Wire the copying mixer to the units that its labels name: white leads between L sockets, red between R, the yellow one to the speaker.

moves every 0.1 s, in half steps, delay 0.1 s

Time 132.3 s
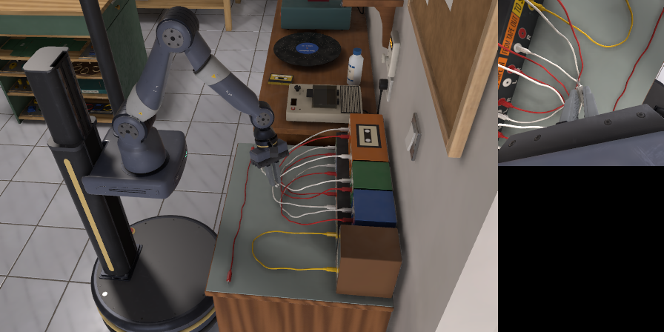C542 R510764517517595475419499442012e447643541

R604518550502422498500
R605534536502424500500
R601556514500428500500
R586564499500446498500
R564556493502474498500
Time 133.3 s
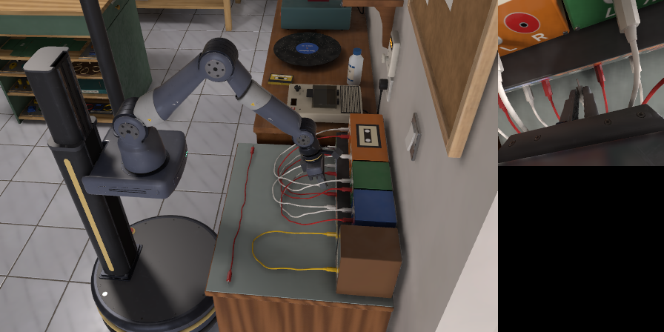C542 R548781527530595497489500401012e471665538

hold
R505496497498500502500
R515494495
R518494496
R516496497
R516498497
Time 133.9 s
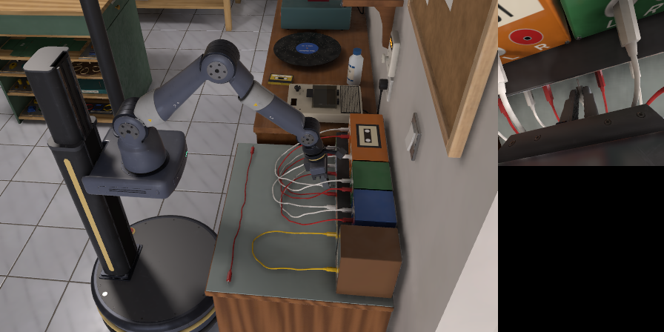C542 R551780526529596496488499401012e472666538

R518498496500500498500
R520498496499500496500
R520498496
R520498496499500494500
R518498496
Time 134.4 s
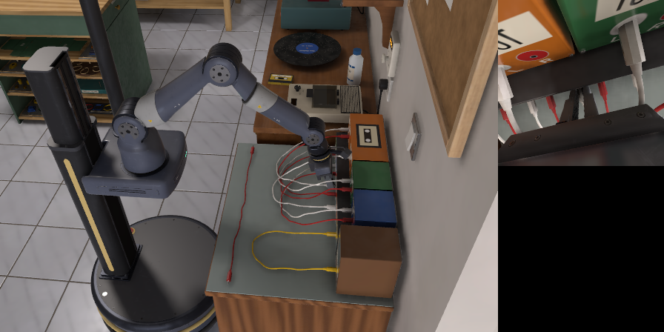C542 R555780526529596496489499401012e474669538

hold
hold
R506496499500500498500
R496496499
R496496499500500500500
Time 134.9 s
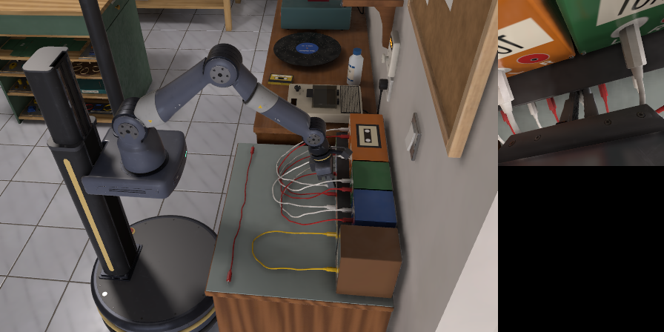C542 R555780526529596496488499401012e474669538

R496496499
hold
hold
R496496499500500500510
R496496499500500500506
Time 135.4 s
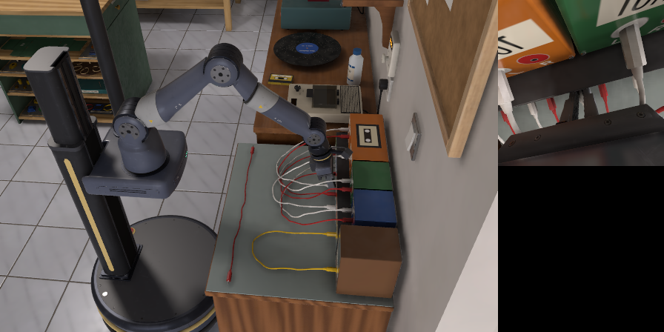C542 R555780526528596496489499401012e474669538

hold
R498500500
R492488502
R480464502500498500500
R453456510500486498500
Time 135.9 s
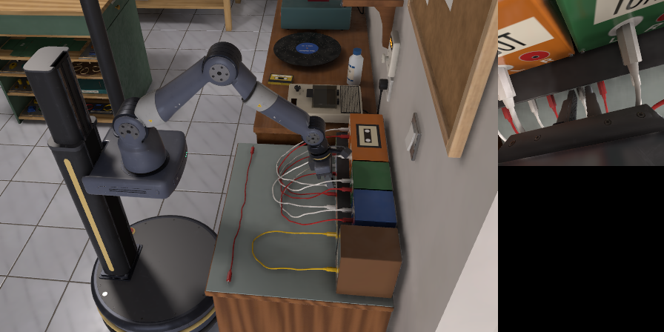C542 R553778526528596496489499401018e473668538

R417468523500466498500
R397482544500448500500
R395492566500436500500
R402498581500430500500
R408498590502428500500
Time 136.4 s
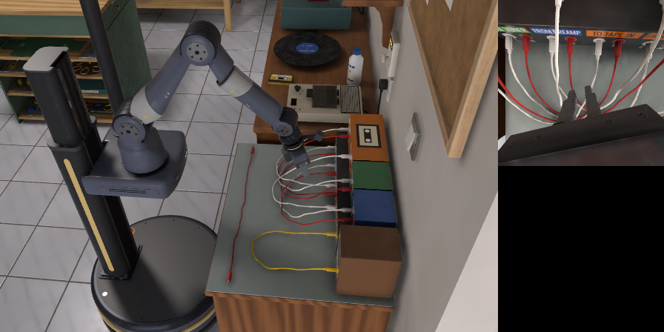C542 R528772540528595510536499407018e458651541

R411498594502426502500
R413500593500424502500
R411500594500424500500
R411500594502426500500
R413504593502430502500
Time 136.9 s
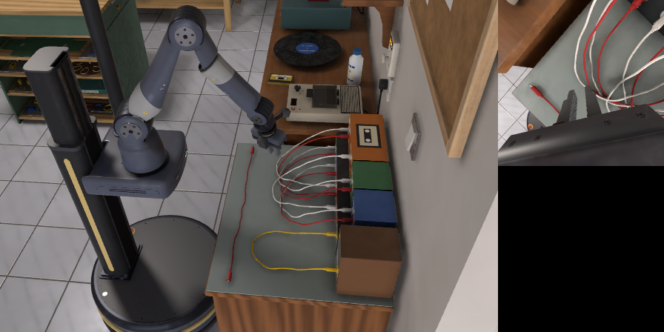C542 R506772562517596524584499445018e451646548

R414510591502438502500
R430520578502452500500
R455530552502470500500
R477528529500486502500
R490514512
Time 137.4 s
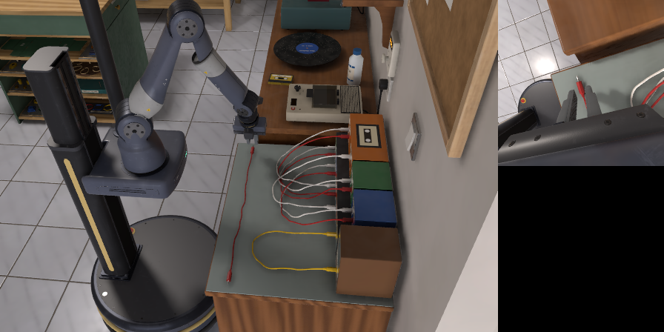C542 R489777582504595530599500487018e450645557

hold
hold
hold
hold
R500530498
R500558498
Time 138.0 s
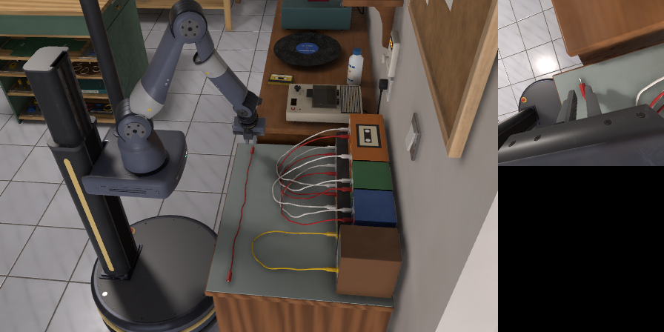C542 R489779583504595530599500487018e451646559

R500550500
R500522500502500500482
R500506498
hold
hold
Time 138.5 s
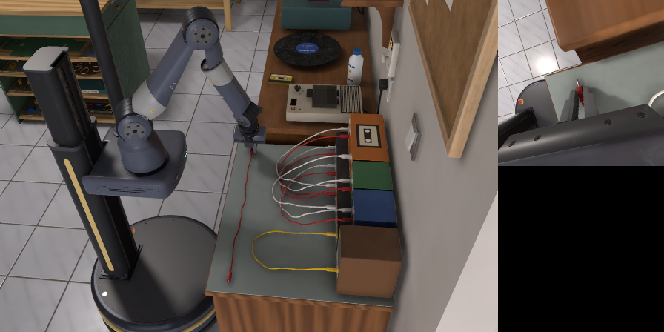C542 R489787583503595531599500488012e459652560

R499498496
R502474491498506498500
R509446482500516500500
R529424461500532500500
R552418443500548500500
R575432428500562500500
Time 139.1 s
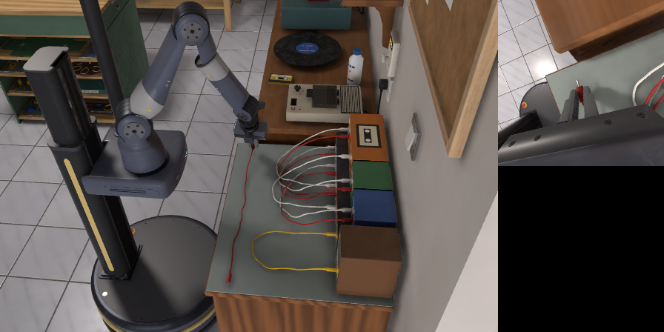C542 R492778579508595530597500475012e451646556

R591452418500570500500
R599466414500572500500
R601472414498574500500
R601474416498576500500
R601474416500576498500
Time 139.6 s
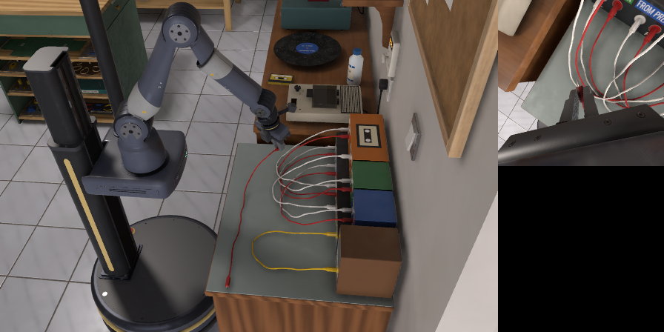C542 R516765557523595519563500422012e449644548

R599474416500572498500
R602476418500568498500
R603480426500562500500
R602488438500554500500
R586502462498534498500
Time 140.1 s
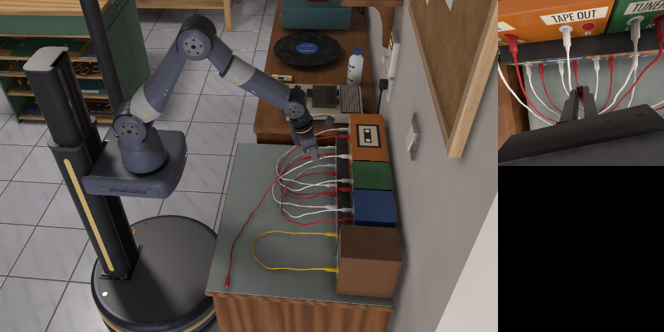C542 R547758534530595499498500400012e463655542

R562514485
R532512498500502498500
R508504500
hold
hold
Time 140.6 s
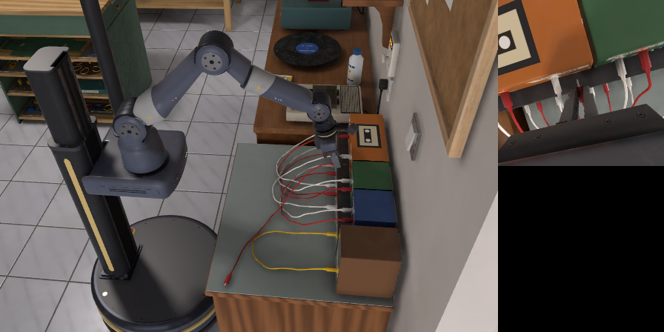C542 R559760530530595495488499401012e468661541

R506494499501502504500
R514492497
R518494496502500502500
R518498496
R518498496
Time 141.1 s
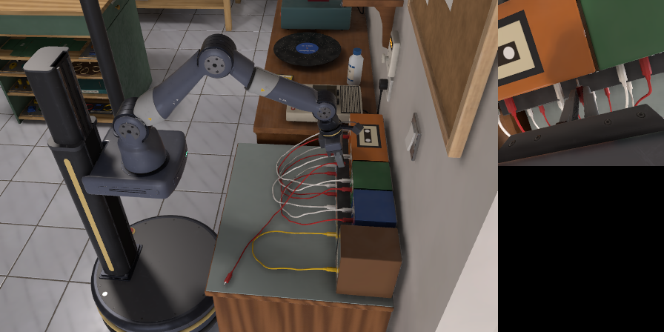C542 R562760529529596496487500401012e470663541

R518498498499500496500
R518496496
R518496496499500496500
R522496498
R520496498
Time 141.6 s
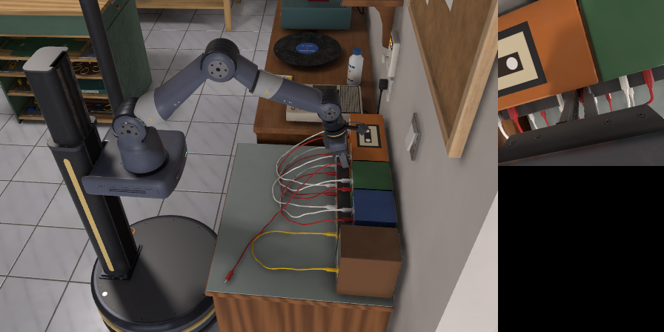C542 R565760529528596496487500401012e473667540

R516496497499500494500
R514496497
R506496499499500496500
R496496501500500498500
R494496499
hold
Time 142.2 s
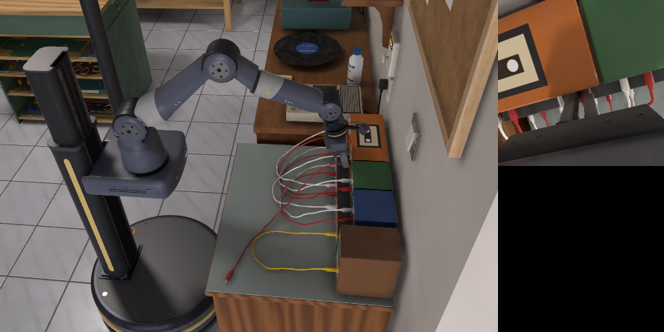C542 R565760529528596496487499401012e473667541

hold
R496496501500502500510
R496496501500502500506
hold
hold
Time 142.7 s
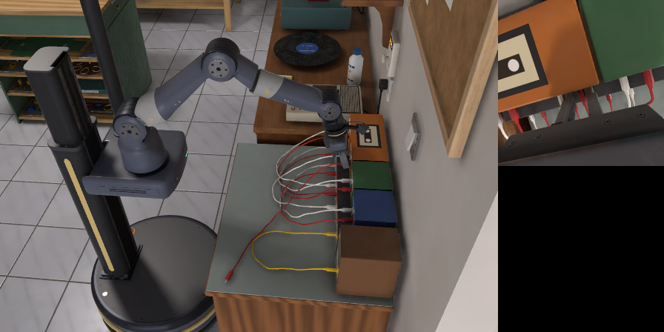C542 R565759529529596495487499401018e473666541

R496496499
R484476501
R468456502
R433462499500502500500
R398484492500506502500
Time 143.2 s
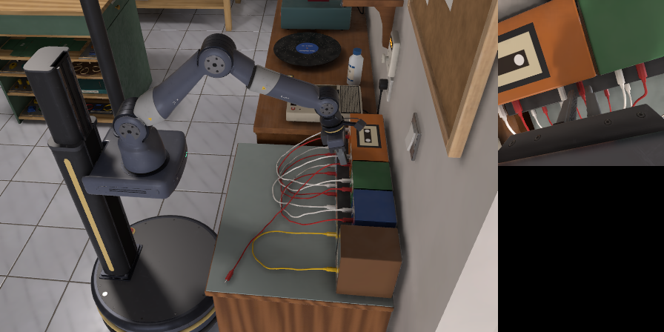C542 R562755530529596495487499401018e469662541

R387502464500524500500
R397512435500542500500
R405518415502552500500
R409520406500558500500
R413522403500562500500
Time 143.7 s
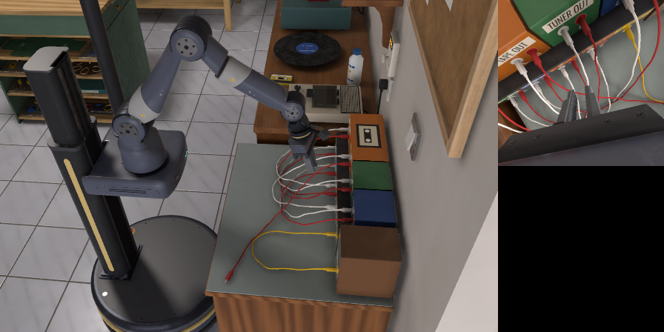C542 R535755518527596488460500408018e453648538

R415522405500564500500
R413522403498566500500
R413520403498568500500
R413520403500570500500
R413522405500570500500
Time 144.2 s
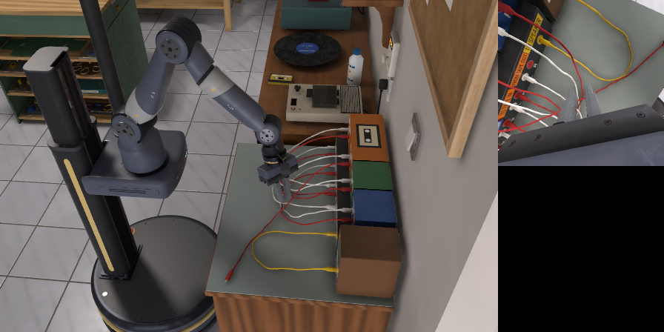C542 R509762489514596474412500453018e446645527

R416522407498568502500
R413522403498566502500
R415522403498564500500
R416524407498560500500
R420528410498554500500
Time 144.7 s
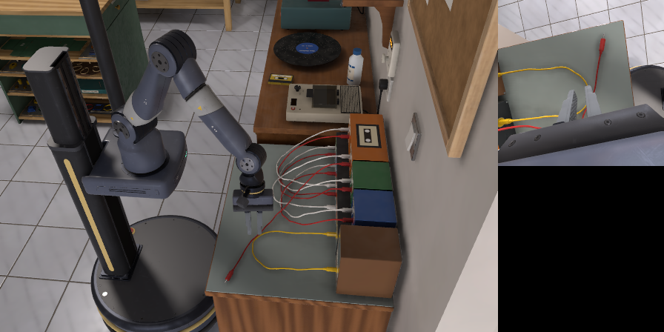C542 R486768464496595471401500513018e444649514

R426534415498548500500
R444540438500534502500
R466538462500518500500
R484524483498506500500
hold
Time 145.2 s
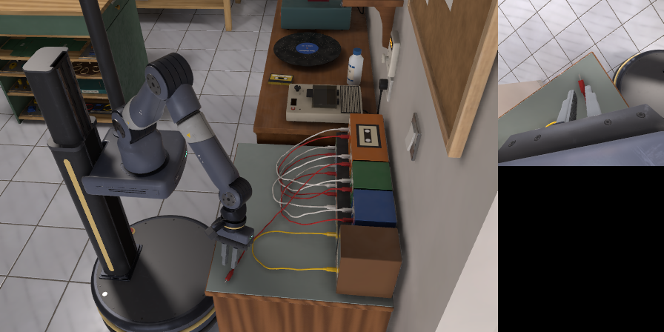C542 R472777448487595473410499543018e444655502

hold
hold
hold
hold
R500530500
R500558498
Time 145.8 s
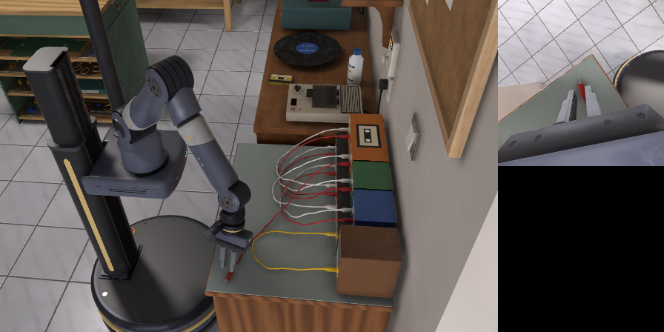C542 R471779447486595473410499543018e444656502

R500550498
R500522500500500500482
R498506502
hold
R500500500
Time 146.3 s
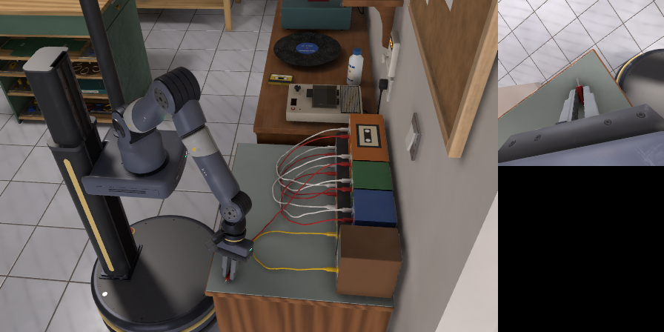C542 R471788447486595473410499543012e448662498

R500496500
R501474504500496498500
R504446509500488498500
R514418518500472500500
R526404527500458502500
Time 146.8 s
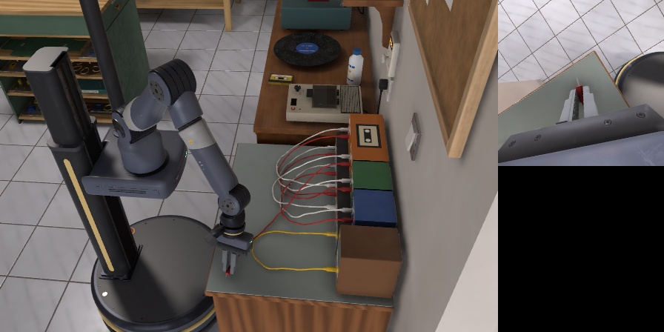C542 R472780448489595472407500537012e445658501

R548408543500448500500
R570426555500442500500
R587452564500436500500
R596474568502434500500
R602486571502430500500
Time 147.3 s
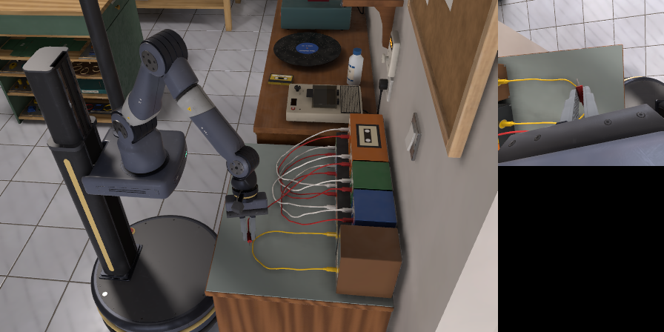C542 R492761464506595470402499479012e441645518

R602492569500430500500
R602492569500430500500
R604492571502428498500
R604492571502430498500
R602498569500432500500
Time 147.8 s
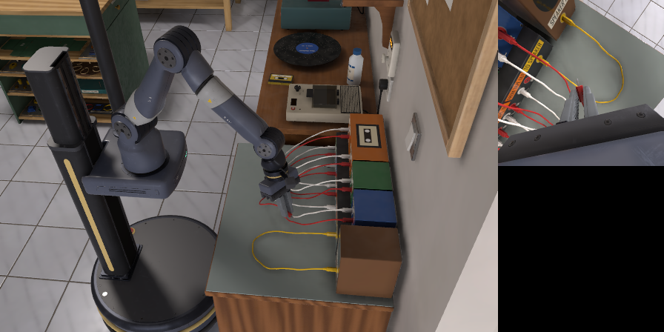C542 R517759481521595479431499427012e447647523

R599516566500436500500
R589538557502440500500
R562570534502446498500
R535594513500454498500
R522584500500474498500
